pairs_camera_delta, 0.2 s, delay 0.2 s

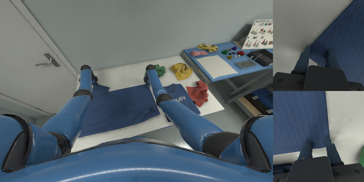R 114 -60 937, 0 54 84, -26 -81 52, 36. L -413 -55 933, 0 55 84, 26 81 -53, 40. Base. Head 0 57. Camera 1572, 0 -54 -84

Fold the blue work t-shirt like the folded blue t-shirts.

R: position x=+0 y=+2 z=+2 | L: position x=+0 y=+3 z=+4 | base forward=+0 left=+0 turn_left=+0.0 | head pan=+0.2 tilt=+0.0
